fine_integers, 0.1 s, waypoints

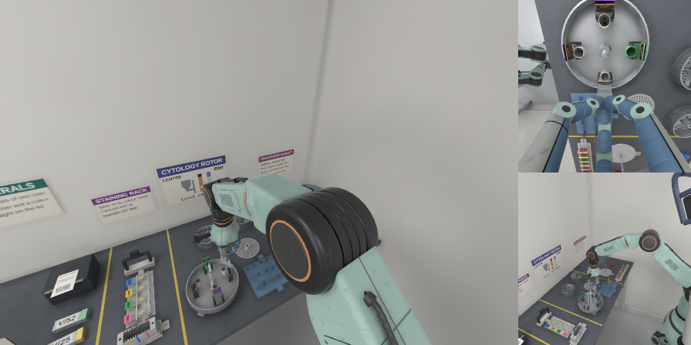R 511 270 154, -1 0 -100, 99 -13 -1, 0, tips 0 -8 146, 6 3 146, -9 5 146. Base. Head -5 30. Camera 64 202 720, 87 -8 -49, -9 -100 0
51084,26990,15411,-23590,-20737,120,0,0,-751,14611,583,335,14647,-856,465,14625,0,0,0,-880,5168

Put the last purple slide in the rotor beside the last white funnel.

51090,26973,14874,-23555,-20742,101,4,0,-269,14350,-217,-101,14194,-132,60,14249,-1,1,1,-880,5168
